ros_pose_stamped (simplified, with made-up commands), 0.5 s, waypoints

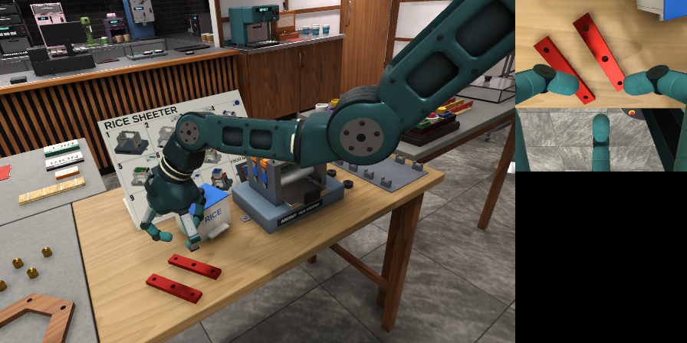R 616 97 891, 0 -1 -100, -85 -53 1, 47, tips 0 -32 137, 27 16 136, -27 16 137. Base. Camera 224 445 1311, 44 -75 -48, -88 -47 -7
pose: {position: {x: 0.6156, y: 0.0967, z: 0.8909}, orientation: {x: 0.874, y: -0.487, z: 0.001, w: 0.005}}
gripper: {position: 0.0469}
thumb: {thumb_x: 0.0000, thumb_y: -0.0318, thumb_z: 0.1365}
index: {index_x: 0.0274, index_y: 0.0158, index_z: 0.1365}
middle: {middle_x: -0.0275, middle_y: 0.0159, middle_z: 0.1366}
base: {forward: 0.0000, left: 0.0000, turn_left: 0.000}

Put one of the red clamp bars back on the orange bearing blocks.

pose: {position: {x: 0.6155, y: 0.0964, z: 0.8142}, orientation: {x: 0.874, y: -0.485, z: -0.001, w: 0.001}}
gripper: {position: 0.0467}
thumb: {thumb_x: 0.0000, thumb_y: -0.0318, thumb_z: 0.1364}
index: {index_x: 0.0276, index_y: 0.0158, index_z: 0.1364}
middle: {middle_x: -0.0274, middle_y: 0.0162, middle_z: 0.1365}
